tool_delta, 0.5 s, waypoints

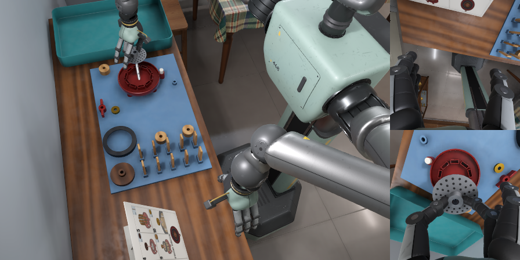R -201 968 908, 0 100 0, -59 -1 -81, 22, tips 0 -20 145, 23 83 143, 0 20 146, -23 83 143. L 137 836 254, 0 100 0, -40 0 92, 126, tips 0 76 145, 23 -74 147, 0 -74 147, -23 -74 147. Base. Camera 1183, 4 87 49, 100 -4 0

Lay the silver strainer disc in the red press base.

R503499583484448496485t500506498i500500500m500492498r500500500 L500500500500500500500 B500500500
